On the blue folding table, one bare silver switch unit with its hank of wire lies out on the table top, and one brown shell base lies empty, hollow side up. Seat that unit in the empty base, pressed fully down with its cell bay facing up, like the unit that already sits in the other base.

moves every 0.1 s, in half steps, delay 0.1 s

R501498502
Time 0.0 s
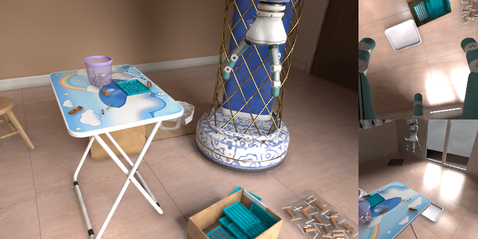C528 R550557425500600500595500470142t500418647i571541647m429541647e542484490

R503502501
R503514501e502516499
R503534501e502536499
R501552502e502554499
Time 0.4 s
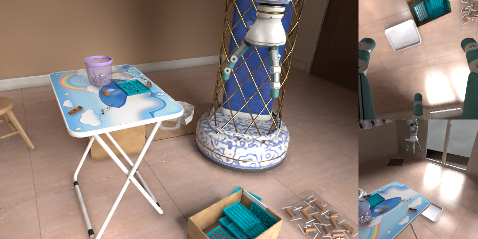C528 R550559424500600500595500470142t500418647i571541647m429541647e542486490

R501566502e502566499
R503572501e502570499
R503570501e502570499
R503562501e502564499
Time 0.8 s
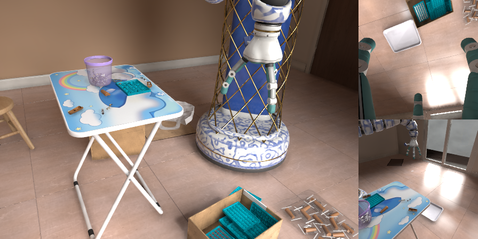C528 R550570424500600500595500470142t500418647i571541647m429541647e542497490

R501548502e502554499
R501528502
hold
hold
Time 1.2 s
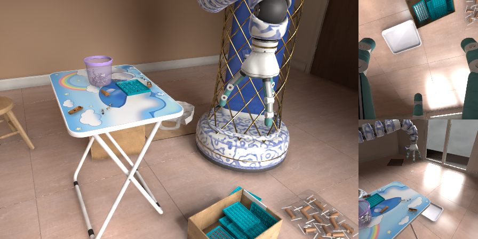C528 R550576424500600500595500470142t500418647i571541647m429541647e542504490

hold
R483502510500512500500
R459506516500526500500
R428510526500546500500e434494523
R406512534500560500500
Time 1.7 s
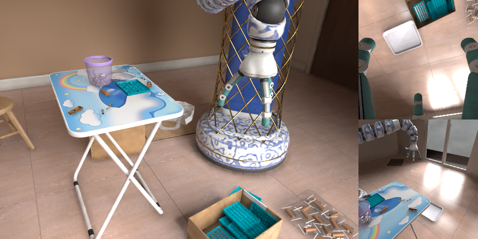C528 R547577426500600500593500463142t500418647i571541647m429541647e537506492

R391514541500570500500
R379512544500576500500
R374516546500580500500
R371516545500582500500
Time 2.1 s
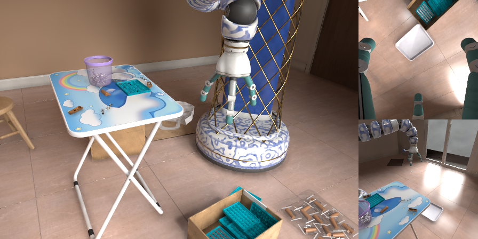C528 R530579432500600500573500431142t500418647i571541647m429541647e521505499

R369516546500582500500
R371514545500582500500
R381514543500576500500
R397512538500568500500
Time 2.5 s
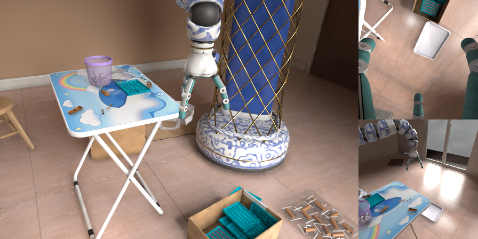C528 R509582439500600500535500406142t500418647i571541647m429541647e506509506

R410512534500560500500
R406512536500562500500
R395514539500568500500
R381514543500576500500
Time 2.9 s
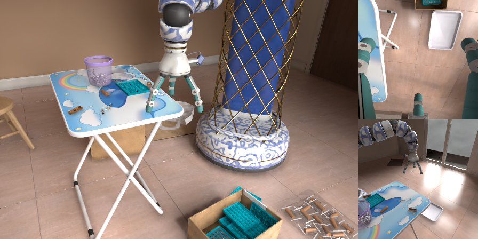C528 R493584445500600500500500400142t500418647i571541647m429541647e496513512

R373514544500580500500
R384510540500574500500
R403510533500562500500
R435508525500542500500
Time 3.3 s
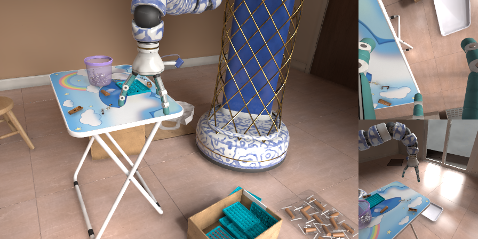C528 R474586451500600499459500409142t500418647i571541647m429541647e485517517

R465504516501524502500
R488500508501510502500
hold
hold
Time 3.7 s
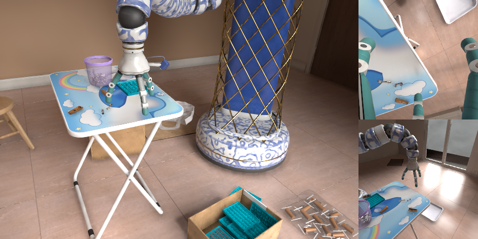C528 R467587454500600500446500416142t500418647i571541647m429541647e482519518

hold
hold
hold
R503496501
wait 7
R503496501
hold
hold
hold
hold
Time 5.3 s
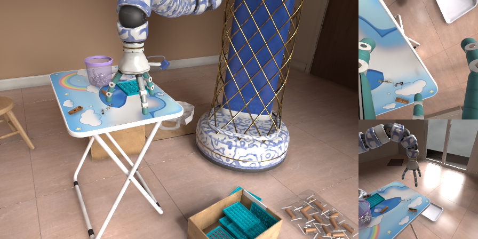C528 R468587453500600500446500416142t500418647i571541647m429541647e482518518

R494502505500492500500t500507500i494497500m506497500
R483506510500482500500t500512500i490494500m510494500
R465514520503470501500t500511500i490494500m510494500
R452520526503460501500t500509499i491495499m509495499
R445522529503452501500t500506500i491495500m509495500
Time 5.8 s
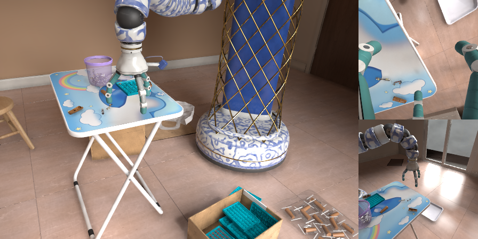C528 R464589455500600501455500410123t500430647i560535647m440535647e480518519

R443522528503450501500t500505500i490495500m510495500
R441522529503448501500t500505500i490494500m510494500
R442522531504448500500t500507500i490494500m510494500
R442524531504448498500t500508500i490494500m510494500
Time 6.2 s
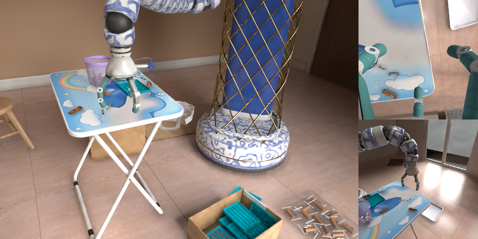C528 R455593460499600502482502402101t500437647i549528647m451528647e474517522

R441522529504450498500t500508500i490494499m510494499e464486508
R443522528502452499500t500508500i490494495m510494495
R448522526503454501500t500508500i490494491m510494491
R456524524503462501500t500509500i489493487m511493487
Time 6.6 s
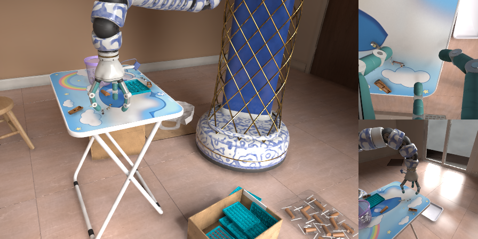C528 R445597464499600504509504401075t500447647i536521644m464521644e468515523

R463522519502472499500t500511495i490494490m510494490
R472522515502484499500t500512492i490495495m510495495
R479522512500492500500t500512488i491495498m509495498
R486518508t500513490i489494499m511494499
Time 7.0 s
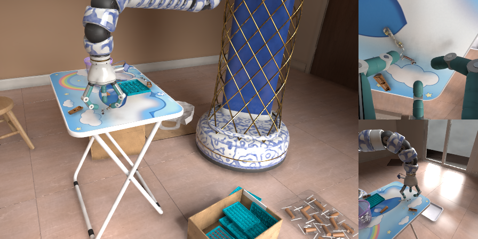C528 R439601467499600505524505403047t500461641i524514633m476514633e466517524

R490514507t500510494i495497500m505497500
Rt500507497i496497500m504497500
R498502505t500505499i497498500m503498500
Rt500504500
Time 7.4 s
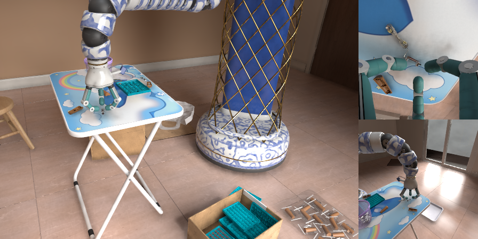C528 R438603468499600505525505403027t500473633i517509633m483509633e465518524

Rt500504500
R501498502t500507500
hold
Rt500505500
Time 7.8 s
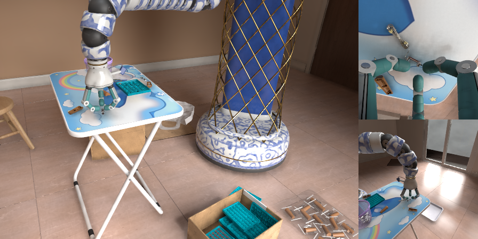C528 R437603468499600505525505403019t500480633i514508632m486508632e465518524

R503498501500498500500t500505500i498499500m502499500
R503502501t500500499i498499499m502499499
R504506500503496501500t500502498i495497497m505497497
R504510498503496501500t500501500i499500500m501500500
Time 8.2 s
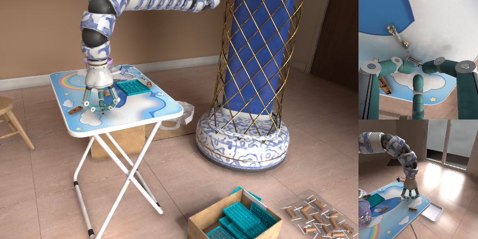C528 R437604468499600505526505404014t500484632i513507632m487507632e465519524

R504510498503494501500t500503500i497499499m503499499
R504510498t500503499i498499499m502499499
R504510500t500500501i500500501m500500501
R503508501t500500501i502501502m498501502
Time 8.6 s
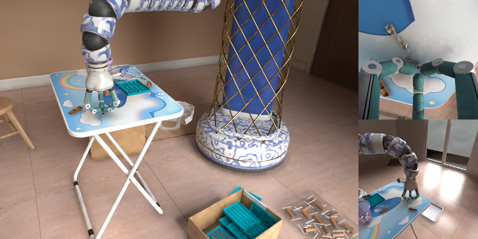C528 R438606468498600506528506404008t500487631i510506631m490506631e466520523

hold
hold
hold
Rt500505500i496497500m504497500
hold
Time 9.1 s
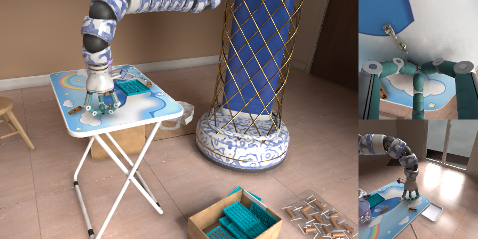C528 R438607468498600506529506404011t500487632i512507633m488507633e466520522

Ri495497500m505497500
Ri495497500m505497500
Ri498499498m502499498
R501500502t500503498i495498496m504498496
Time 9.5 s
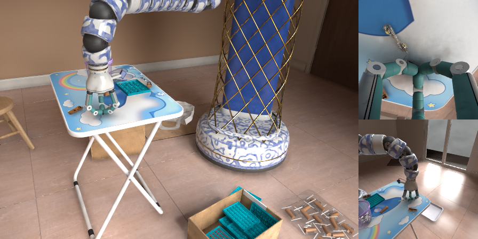C528 R438607468498600506529506404003t500490633i508505634m492504634e466520522

Ri495498495m504498495
hold
Rm504497497
Ri496497496
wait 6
